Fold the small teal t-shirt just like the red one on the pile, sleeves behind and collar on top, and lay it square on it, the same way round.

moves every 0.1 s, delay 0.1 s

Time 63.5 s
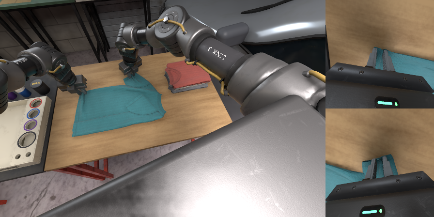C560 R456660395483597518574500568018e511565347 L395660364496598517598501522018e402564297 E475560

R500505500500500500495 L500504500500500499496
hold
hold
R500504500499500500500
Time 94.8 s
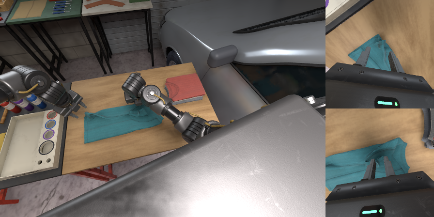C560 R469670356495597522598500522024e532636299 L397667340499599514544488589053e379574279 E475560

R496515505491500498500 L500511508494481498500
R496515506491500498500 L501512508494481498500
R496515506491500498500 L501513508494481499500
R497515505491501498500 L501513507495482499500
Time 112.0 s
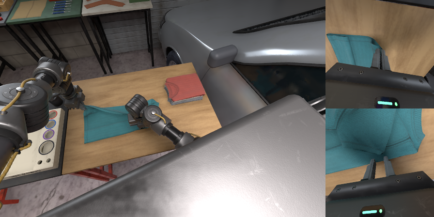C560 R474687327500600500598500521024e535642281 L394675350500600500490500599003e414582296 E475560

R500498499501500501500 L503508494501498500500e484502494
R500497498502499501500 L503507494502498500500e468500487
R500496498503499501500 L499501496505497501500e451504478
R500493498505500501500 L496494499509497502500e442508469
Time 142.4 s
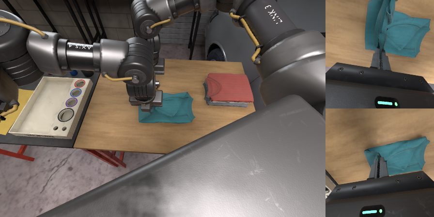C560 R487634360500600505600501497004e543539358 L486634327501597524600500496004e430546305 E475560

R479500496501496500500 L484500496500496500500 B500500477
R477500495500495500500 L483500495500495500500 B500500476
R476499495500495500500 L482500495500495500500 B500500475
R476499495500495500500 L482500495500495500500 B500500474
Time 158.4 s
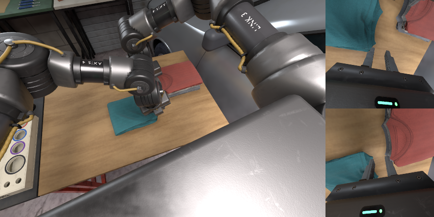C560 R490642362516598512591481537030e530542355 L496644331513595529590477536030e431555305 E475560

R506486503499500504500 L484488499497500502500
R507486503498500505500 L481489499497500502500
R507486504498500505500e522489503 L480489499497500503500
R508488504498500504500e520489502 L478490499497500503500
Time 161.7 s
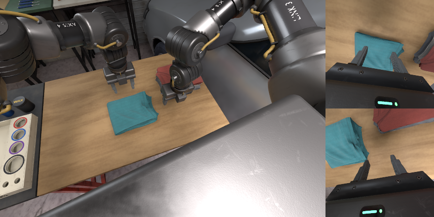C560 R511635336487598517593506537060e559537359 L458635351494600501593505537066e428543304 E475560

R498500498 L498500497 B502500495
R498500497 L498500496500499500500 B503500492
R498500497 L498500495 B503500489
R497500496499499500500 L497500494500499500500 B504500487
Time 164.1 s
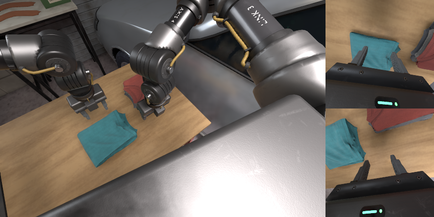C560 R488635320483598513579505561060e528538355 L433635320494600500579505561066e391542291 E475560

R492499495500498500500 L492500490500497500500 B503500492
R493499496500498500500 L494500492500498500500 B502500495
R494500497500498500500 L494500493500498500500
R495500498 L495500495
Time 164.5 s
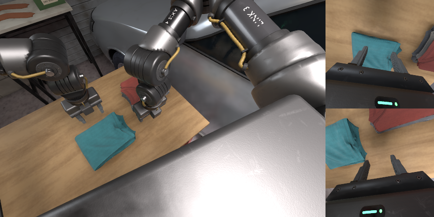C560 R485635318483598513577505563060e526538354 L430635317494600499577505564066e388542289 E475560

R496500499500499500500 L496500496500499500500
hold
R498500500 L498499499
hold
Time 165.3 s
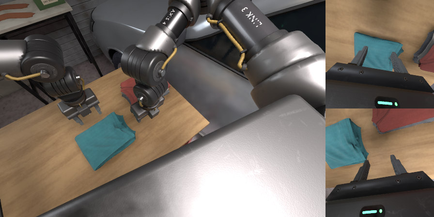C560 R483635318483598513576505564060e524538353 L429635316494600499576505565066e386542288 E475560

R484512486499500501500 L513512510499500501500e520499513
R480515483 L515514514e527502516
R477517481499499502500 L518517516499500502500
R477517480499499502500 L518517515499500502500
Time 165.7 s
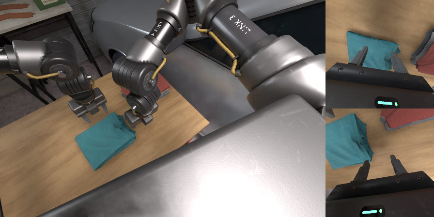C560 R477640313482598512576506564060e518542351 L433640320492600498576507565066e392542292 E475560

R476517480498500502500 L519517515499500501500
R478516481 L518516515499499501500
R481513483499500501500 L515514513
R486509488 L511510509500500501500
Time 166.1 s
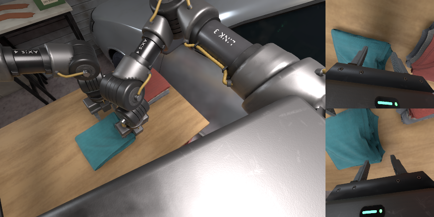C560 R468647305480598510576509564060e508550346 L441647326491599496575510565066e403547298 E475560

R493505493 L505505505
R497502497500500501500
R500500500
L501500499500500500500
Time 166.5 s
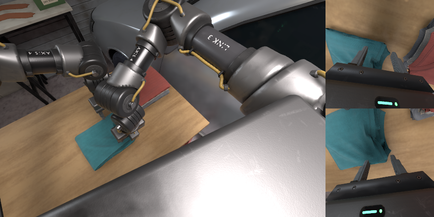C560 R465649302479597510576510565060e504553344 L443649328490599496576510565066e407550299 E475560

hold
R500501500 L500501500
R500504500 L500504500
R500509500 L500509500
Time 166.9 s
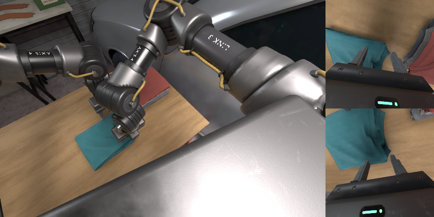C560 R465649303479597509576510565060e505553344 L443649328490599496576510565066e407550299 E475560

R500513500 L500513500
R500515501 L500516501
R499516501 L500516501
R500514500499499500500 L500514500
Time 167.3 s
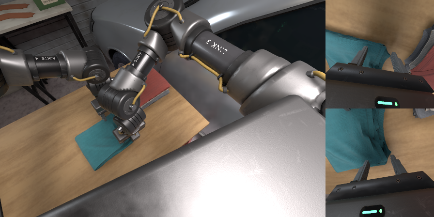C560 R465655303479597509576510565060e505559344 L443655328490599496576510565066e409554300 E475560

R500511500 L500511500
R500507501 L500507500
hold
L500501500
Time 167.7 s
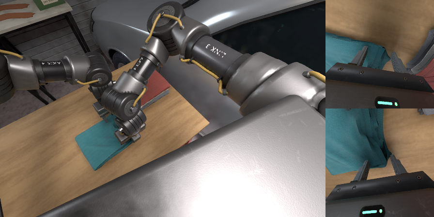C560 R465658303479597508575511565060e506561344 L443658328490599496576510565066e409557300 E475560

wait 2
R500500500
R500502500 L500503500
R499505500 L500505500
R499505500 L500506499
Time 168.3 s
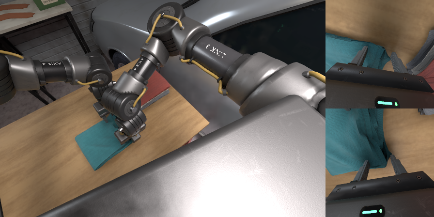C560 R465659303479597508575511565060e506562344 L443659328490599496576510565066e409557300 E475560

R499505500 L499505500
hold
R499503500 L500502500
hold
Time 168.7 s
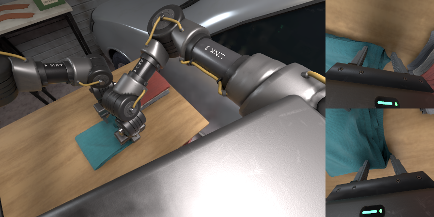C560 R464660303479597509575510565060e506563344 L442660328489599496576511565067e409558300 E475560

hold
L499503500
hold
R500502500
hold
L500502500
hold
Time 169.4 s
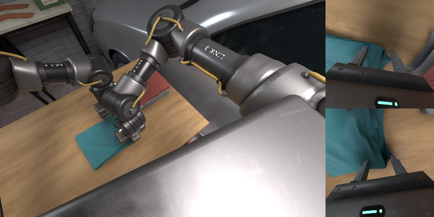C560 R464660303479597509575510565060e506563344 L443660328489599496576511565067e410558300 E475560

hold
R499503500500500501496 L499502500501500499495
L499502499500500500500
R497502498500500500494 L498502499499499500490
R496502497499500500500 L498503499499499501500
R497502498499500501497 L497503499500500500497
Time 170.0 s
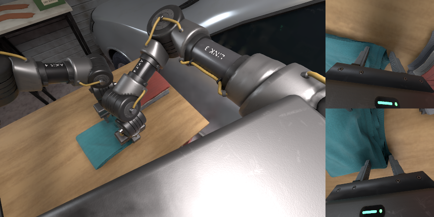C560 R464660303479597509575510565051e505563344 L442660328489599495575512565057e410558300 E475560

R498502499 L498502498500500500500
R499502499499501501496 L498502498500500500496
R498503498 L497503498499500501500
R498502498499500501497 L497503499499500501495
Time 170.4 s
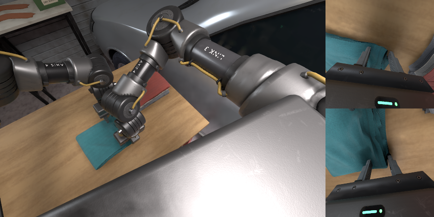C560 R463660303478597509575511565045e505564344 L441660327488599494575513565050e410558300 E475560

R497502498 L497502498499500501500
R497502499498500501496 L497502498500500501496
R497502498498500501500 L497502498499500501500
R497502499498500501496 L497503499499500501496
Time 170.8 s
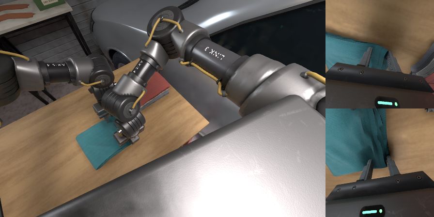C560 R463660302477597507575513565039e506564344 L441660327486599493575516564042e411558301 E475560

R497502498499500502500 L497502499499500501500
R497502499499500502496 L498502498499500501496
R498502498499500502500 L497502498499500502500
R498502499498500502497 L497503498498500502495
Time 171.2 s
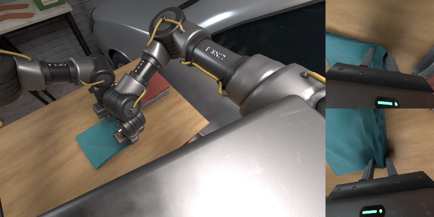C560 R462660301475597506575515565031e507565345 L440660326484598491575518564035e412558301 E475560

R497503498498500502500 L497502498498500502500
R497502499498500502496 L498502499498500502496
R497502498498500502500 L497503499498500502500
R497502498497500503495 L497503499498500502495
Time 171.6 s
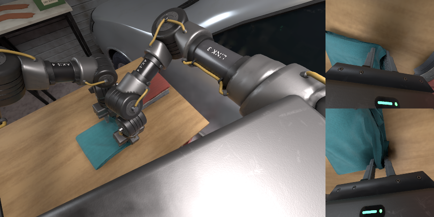C560 R461660301473596504574518564025e509566346 L439660325481598488574522564027e413558301 E475560

R498502498497500503500 L497502498
R498502498497500503496 L497502498500500501495
L497502498
R497502497498500501495 L497502498500500500494
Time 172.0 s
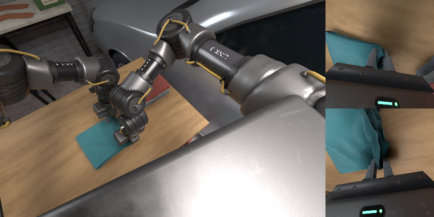C560 R461660300469595501574523564018e512567347 L438660325479597486573525563019e415558302 E475560

R496502497499500501500 L497502498
R497501498499500500493 L496502498500500500492
R497501498500500500493 L496502498501500500493
R497502498500500500495 L496502497501500499495
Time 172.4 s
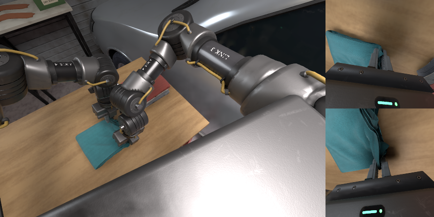C560 R460659300468595500573525563009e512568347 L438659324479597486573525563010e414558302 E475560

R497502498500500500495 L496502498500500499495
L497502498500500500495
L498503500
hold
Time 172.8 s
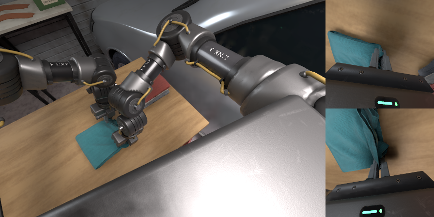C560 R459659299468595500573525563007e512568347 L437659323480597487574524563008e413557301 E475560

hold
hold
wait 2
R499499499500500499500 L498500499500500499500
R499495499501500498500 L498496499501500498500e494491499
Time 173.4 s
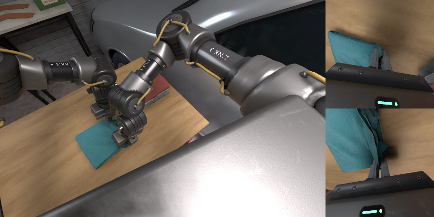C560 R459659299468595500573525563007e511568347 L437659324479597487574524563009e413558301 E475560

R499489498502500497500 L497490499502500497500e491482499
R499485498503500496500 L497485499503500497500e488480497
R499481498503500496500 L498482499504500497500e485481495
R498481498503500496500 L499481500504500496500
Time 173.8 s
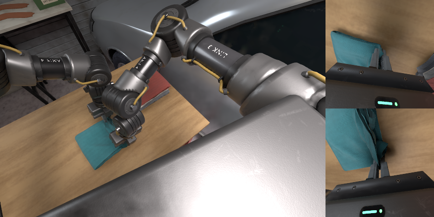C560 R459654298472596503574520564007e506560344 L437654323483598490574520564008e408550300 E475560

R499481498504500496500 L499481500503500496500
R499482499504500496500 L499482500503500496500
R499485499503500496500 L499485499503500497500
R499489499 L499489499502500498500
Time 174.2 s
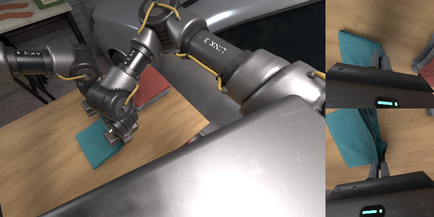C560 R459647298476597507575513565007e501554341 L436647323488599494575514564008e403545298 E475560

R500494500501500498500 L500494500
R501498500 L500498501500500499500
hold
hold
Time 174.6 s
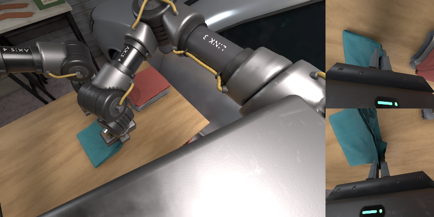C560 R458644298479597509575510565007e499550340 L436644323490599496576511565008e401543296 E475560

hold
hold
hold
R500499500 L500499500
R499494499 L500494499501500500500
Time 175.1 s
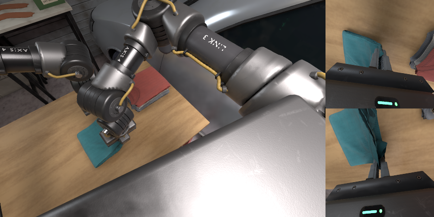C560 R458644298479597509575510565007e499550339 L436644323490599496576511565008e400543296 E475560

R499488498501500499500 L499488498502500499500
R498480498502500498500 L498480498502500498500
R498474498503500497500 L497475498502500497500
R498471499504500497500e489462486 L497471498503500496500
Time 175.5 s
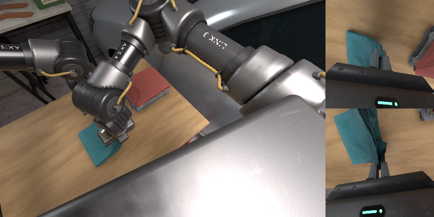C560 R458639297481598510576508565007e496544337 L435639322492600498576508565008e397538294 E475560

R499470499504500496500e489456483 L499471499504500496500
R500470500504500496500e492458483 L500470501504500496500
R500470500504500495500e495467486 L501470502504500496500
R501470503504501495500e498469487 L501469503504500495500
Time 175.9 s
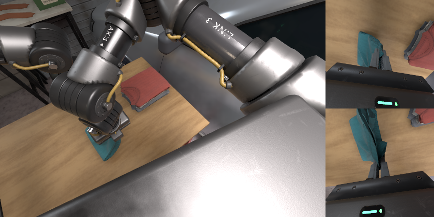C560 R458628297486598516576501565007e493529331 L435628322497600503576501565008e391531289 E475560

R501469505504501495500e499463483 L501469505504500494500
R500469506504501495500e501459481 L500470506504500494500
R500469507505500494500e502464483 L500470507504500495500
R500472507504500494500e502471484 L501472507504501495500
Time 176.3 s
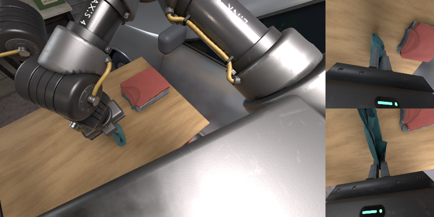C560 R457616299492597521576492564007e493514325 L435616324504600508576491565008e386524284 E475560

R501474508504500494500e503471483 L501473509505501495500
R502476510504501495500e505470483 L502476511504500495500
R503477512504501496500e507474486 L504477513504500496500
R506479515504500496500 L506479515503500496500
